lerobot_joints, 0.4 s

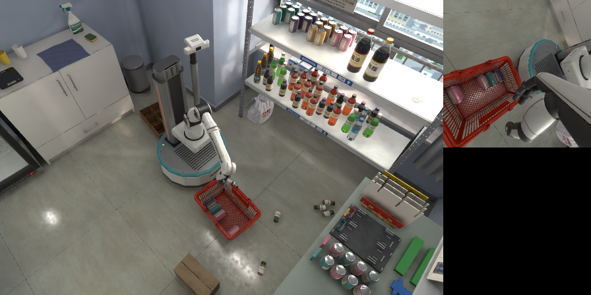R joints 18 31 92 -21 87 113, 599 -139 493, 37 35 -86, -87 -21 -45, 60, tips 21 26 176, 34 107 178, 9 107 178, -14 57 94, -30 55 85. Torso joints 96. Base. Camera 1250 -913 2333, -41 43 -81, 72 70 1
{"j1.pos": 18.3, "j2.pos": 30.6, "j3.pos": 91.8, "j4.pos": -20.6, "j5.pos": 87.0, "j6.pos": 112.8, "grip.pos": 44, "thumb_x.pos": 21.0, "thumb_y.pos": 25.9, "thumb_z.pos": 176.3, "index_x.pos": 33.7, "index_y.pos": 107.4, "index_z.pos": 177.8, "middle_x.pos": 8.9, "middle_y.pos": 107.0, "middle_z.pos": 177.8, "ring_x.pos": -14.3, "ring_y.pos": 57.1, "ring_z.pos": 93.9, "little_x.pos": -30.5, "little_y.pos": 55.3, "little_z.pos": 84.7, "t1.pos": 96.1, "forward.pos": 0.0, "left.pos": 0.0, "turn_left.pos": 0.0}

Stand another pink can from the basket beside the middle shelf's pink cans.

{"j1.pos": 19.2, "j2.pos": 39.6, "j3.pos": 87.3, "j4.pos": -25.7, "j5.pos": 88.2, "j6.pos": 123.4, "grip.pos": 44, "thumb_x.pos": 21.1, "thumb_y.pos": 25.7, "thumb_z.pos": 176.3, "index_x.pos": 33.6, "index_y.pos": 107.5, "index_z.pos": 177.8, "middle_x.pos": 8.9, "middle_y.pos": 107.1, "middle_z.pos": 177.7, "ring_x.pos": -14.4, "ring_y.pos": 57.1, "ring_z.pos": 94.0, "little_x.pos": -30.1, "little_y.pos": 55.3, "little_z.pos": 84.7, "t1.pos": 96.1, "forward.pos": 0.0, "left.pos": -0.2, "turn_left.pos": 0.0}
